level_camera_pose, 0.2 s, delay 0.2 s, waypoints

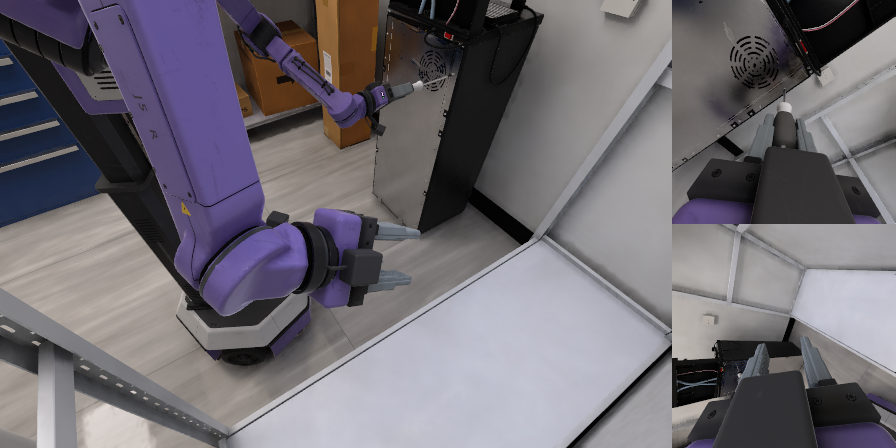R 72 331 231, 79 50 36, -17 74 -65, 47. L 191 474 924, 86 1 51, 37 -69 -62, 29. Base. Camera 1312, -2 76 65, 100 3 0
R518583308579550536483574435047 L548618481586501551537431438029 B500500500

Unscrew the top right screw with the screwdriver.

R518583308578551536482573434047 L541619478586500551545455423020
